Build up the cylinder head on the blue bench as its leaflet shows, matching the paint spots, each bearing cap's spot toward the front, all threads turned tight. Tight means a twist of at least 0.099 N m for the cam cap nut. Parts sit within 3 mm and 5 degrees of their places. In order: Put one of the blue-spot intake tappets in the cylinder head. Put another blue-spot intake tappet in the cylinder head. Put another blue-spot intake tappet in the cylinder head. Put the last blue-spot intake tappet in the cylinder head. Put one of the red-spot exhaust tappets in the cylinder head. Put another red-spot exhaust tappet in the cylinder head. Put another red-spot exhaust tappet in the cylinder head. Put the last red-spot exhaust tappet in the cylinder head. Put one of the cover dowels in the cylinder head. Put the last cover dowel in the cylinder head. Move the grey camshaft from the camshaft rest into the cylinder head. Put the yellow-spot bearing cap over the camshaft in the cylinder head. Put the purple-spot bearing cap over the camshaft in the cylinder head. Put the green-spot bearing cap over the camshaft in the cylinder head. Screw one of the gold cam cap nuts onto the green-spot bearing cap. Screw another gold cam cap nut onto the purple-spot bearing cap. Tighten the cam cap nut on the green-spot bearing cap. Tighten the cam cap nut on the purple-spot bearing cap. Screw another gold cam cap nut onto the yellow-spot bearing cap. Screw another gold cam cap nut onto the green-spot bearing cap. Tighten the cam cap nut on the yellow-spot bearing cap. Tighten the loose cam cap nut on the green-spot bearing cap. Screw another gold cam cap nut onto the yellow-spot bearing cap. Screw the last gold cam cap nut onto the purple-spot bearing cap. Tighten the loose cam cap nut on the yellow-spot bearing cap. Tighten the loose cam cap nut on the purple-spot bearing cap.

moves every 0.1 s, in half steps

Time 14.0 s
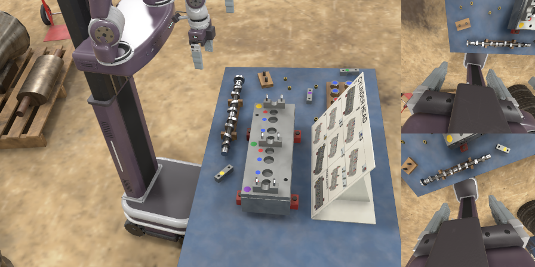C544 R477712562500600500466500406094e435600563 L508700626500600500467500406094e459595643

R497498501 L497498501
B503499497
B512495490
B523490480
B534486470
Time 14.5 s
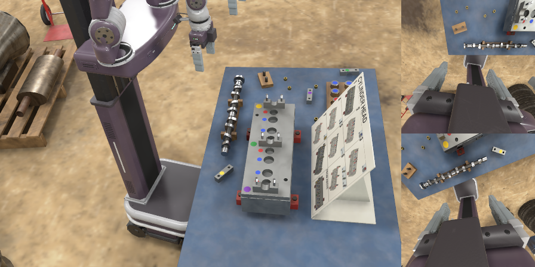C544 R478712558500600499463499407094e437600558 L511699621500600499464499407094e464595638

B543482462
B550478456
B555475452
B557475450
B557475450
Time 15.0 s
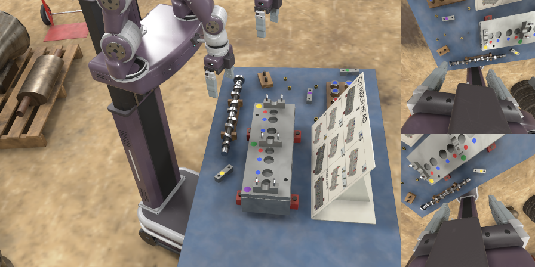C544 R492712519499600500446500416094e449600532 L536700574499600500447499415094e489595606

B554476452
B549478457
R495498502 B542482463
B533486471
B523491480
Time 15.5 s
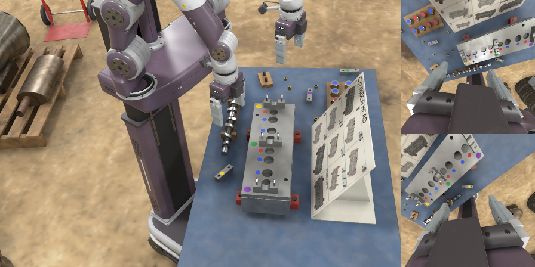C544 R495713489499600501435500424094e455599507 L547700538499600500436500423094e506595574

B511496490
hold
hold
hold
hold
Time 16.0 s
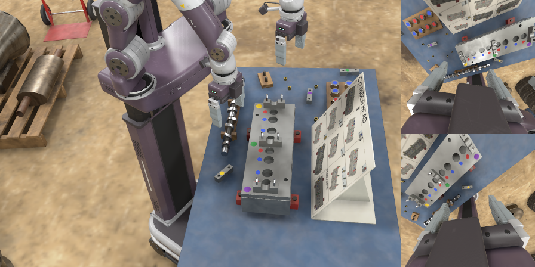C544 R495712489500600500434500425094e456599504 L547699537500600499435499424094e507595570

hold
hold
hold
hold
hold
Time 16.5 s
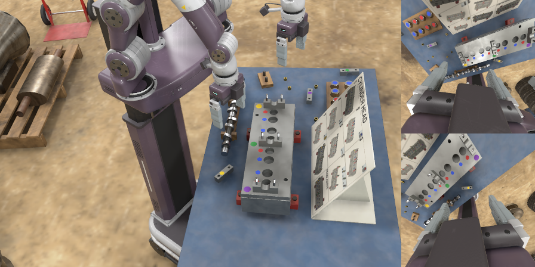C544 R495712488499600500434500425094e456600504 L547700536500600500435499424094e508595570

L511512517500500500460
L527528535500502500460
L539542550500504500460
L549554562500508500487
L550560567501510498500
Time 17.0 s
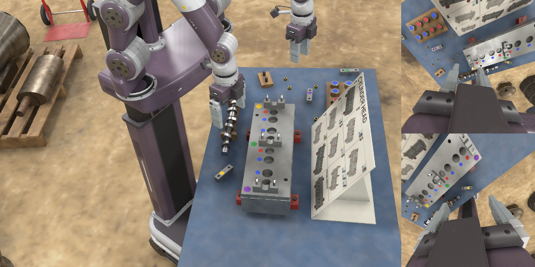C544 R495712488500600500434500425094e456600504 L557711548498600499432498427043e517598570

L550560567501510498500
L550562567501512498500
L549564565502512496500
L549564565502514496500
L549564565501514498500
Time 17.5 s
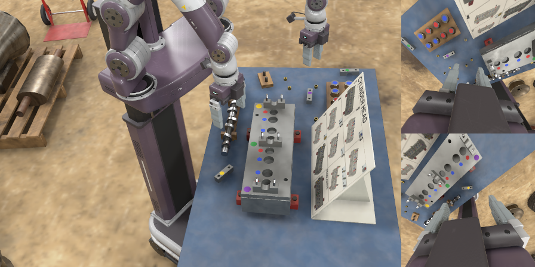C544 R495712488500600500434500425094e456600504 L571729566498600500424498435043e536609574

L549566562501514498500
L547566561502514496500
L547568561500512496500
L547570561500512496500
L547570561502512496500
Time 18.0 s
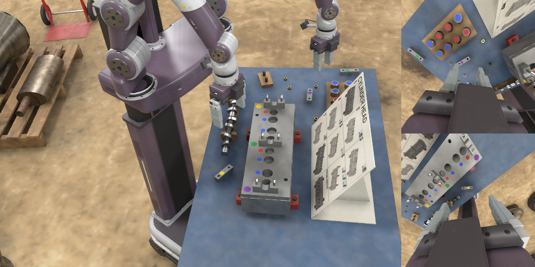C544 R495712488500600500434500425094e456600504 L584748583499600499416499445043e552626584

L545570560501512498500
L545570560501512498500
L546572558502510496500
L546572558502508496500
L542572557502506496500
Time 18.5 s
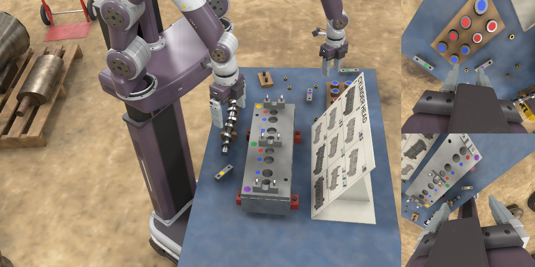C544 R495712488500600500434500425094e456600504 L597769599499600499412499453043e563648595

L539564550502504496500
L532556542
L523542528
L511528517
L505512507
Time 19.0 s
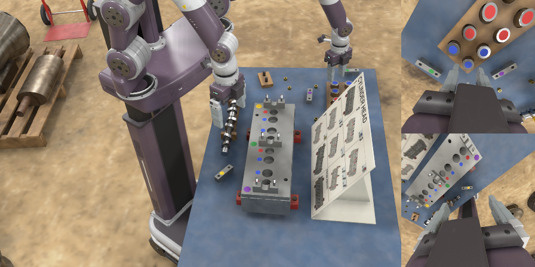C544 R495712488499600500434500425094e456600504 L604782607499600500411499454043e566665601

hold
hold
L497498501
hold
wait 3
L498496499500502500500
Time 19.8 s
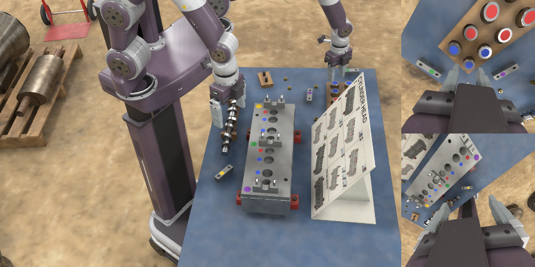C544 R495712488499600500434500425094e456600504 L604782608500600500411500454043e566666601

L496494500
hold
hold
hold
L496510495
L494524494
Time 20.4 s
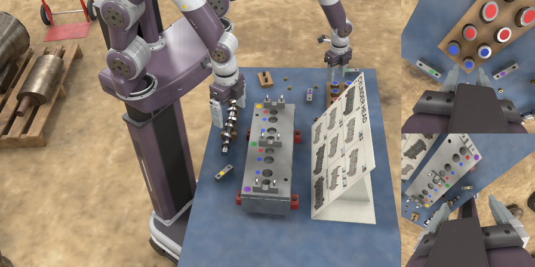C544 R495712488499600500434500425094e456600504 L604783607500600500411500455043e566666601

L495530497
L498530499
L498522499
L498512499
hold
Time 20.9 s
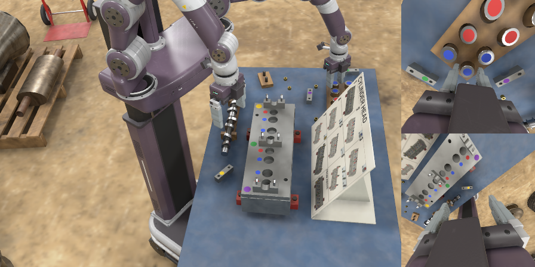C544 R495712488499600500434500425094e456600504 L603790607500600500411500455043e566673601

hold
L497498501500500500478
hold
hold
hold
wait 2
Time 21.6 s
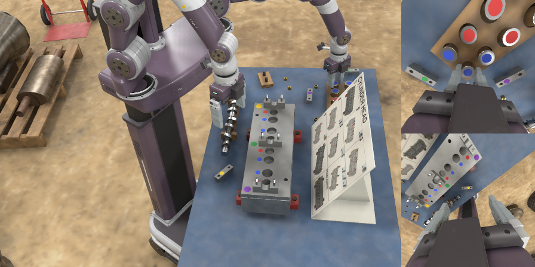C544 R495712488499600500434500425094e456600504 L603790607500600500411500455032e566673601

L496474498
L493448492
L480438469
L464440445500500500500
L452444429
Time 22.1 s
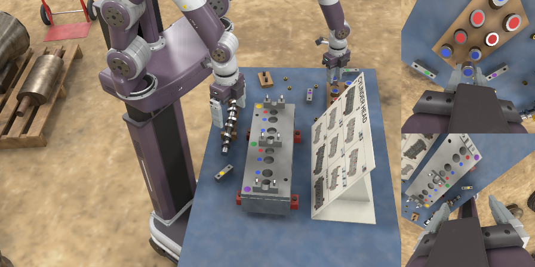C544 R495712488499600500434500425094e456600504 L600779601501600500411501455032e565659596

L444450418
L439456415
L434458415
L430460418
L429462421
